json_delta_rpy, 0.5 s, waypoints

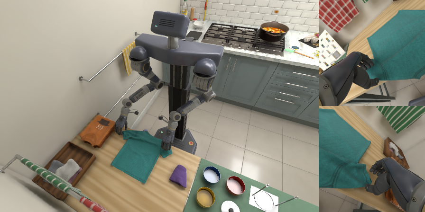R 349 -292 812, 15 -1 -99, 99 0 15, 42, tips 15 18 124, 21 75 125, 4 75 125, -12 76 122, -28 78 110. L 320 66 811, 14 0 -99, -99 1 -14, 42, tips 15 -18 124, 21 -75 125, 4 -75 125, -12 -75 122, -28 -77 109. Base. Camera 829 331 1899, -58 -33 -75, -44 90 -6

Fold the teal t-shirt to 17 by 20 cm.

{"right": {"position": {"x": 44.2, "y": 2.4, "z": 120.0}, "rotation": {"roll": 0.6, "pitch": 3.8, "yaw": 10.3}, "thumb": {"thumb_x": 0.0, "thumb_y": 0.1, "thumb_z": 0.0}, "index": {"index_x": -0.3, "index_y": 0.3, "index_z": -0.1}, "middle": {"middle_x": 0.0, "middle_y": 0.1, "middle_z": 0.0}, "ring": {"ring_x": 0.0, "ring_y": 0.1, "ring_z": 0.0}, "little": {"little_x": 0.5, "little_y": -0.5, "little_z": 0.1}}, "left": {"position": {"x": 53.4, "y": 34.1, "z": 121.7}, "rotation": {"roll": -0.3, "pitch": 3.1, "yaw": -9.8}, "grip": 0.44, "thumb": {"thumb_x": 0.2, "thumb_y": 0.7, "thumb_z": -0.4}, "index": {"index_x": -0.1, "index_y": 0.1, "index_z": 0.0}, "middle": {"middle_x": 0.1, "middle_y": -0.7, "middle_z": 0.0}, "ring": {"ring_x": 0.0, "ring_y": -0.1, "ring_z": 0.0}, "little": {"little_x": 0.0, "little_y": -0.2, "little_z": -0.1}}, "base": {"forward": -0.1, "left": 0.1, "turn_left": 0.0}}
